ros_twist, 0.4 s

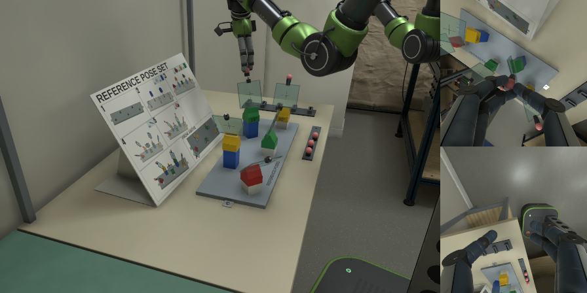R 397 -413 181, -4 9 -99, -99 -10 3, 54, tips 0 -36 145, 12 35 146, -12 35 146. L 529 71 231, -28 18 -94, 59 -74 -32, 0, tips 0 8 143, 12 -17 146, -12 0 143. Base. Camera -48 1041 550, 51 -72 -47, -82 -57 0

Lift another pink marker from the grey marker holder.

right_twist: {linear: {x: -0.001, y: 0.000, z: 0.000}, angular: {x: 0.00, y: 0.00, z: 0.00}}
right_gripper: {position: 0.055}
right_thumb: {thumb_x: 0.000, thumb_y: 0.000, thumb_z: 0.000}
right_index: {index_x: 0.000, index_y: 0.000, index_z: 0.000}
right_middle: {middle_x: 0.000, middle_y: 0.000, middle_z: 0.000}
left_twist: {linear: {x: -0.001, y: -0.002, z: 0.000}, angular: {x: 0.00, y: 0.01, z: 0.00}}
left_gripper: {position: 0.000}
left_thumb: {thumb_x: 0.000, thumb_y: 0.004, thumb_z: 0.000}
left_index: {index_x: 0.000, index_y: -0.003, index_z: 0.000}
left_middle: {middle_x: 0.000, middle_y: 0.000, middle_z: 0.000}
cmd_vel: {linear: {x: 0.000, y: 0.000}, angular: {z: 0.000}}
